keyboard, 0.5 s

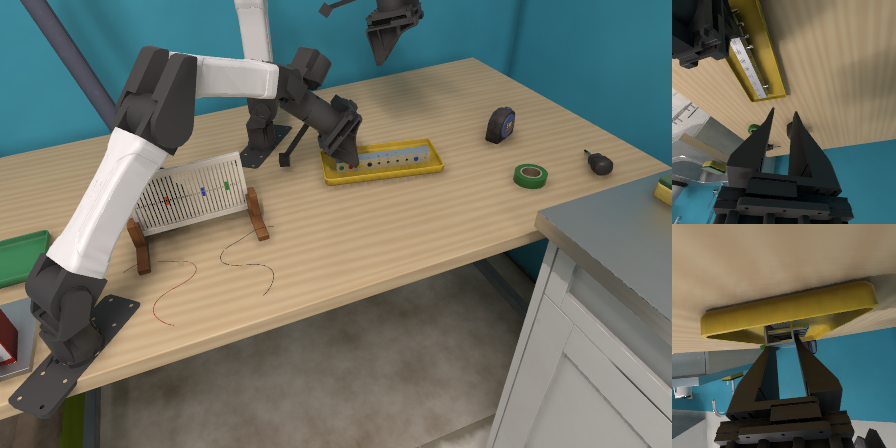R 4 525 849, 75 65 10, -14 1 99, 26. L 71 354 962, 19 97 -12, 33 5 94, 25. Camera 1351, -4 63 77, 100 6 0

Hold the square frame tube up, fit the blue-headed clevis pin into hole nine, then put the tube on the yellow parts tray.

R> d1 f1 w1 z16
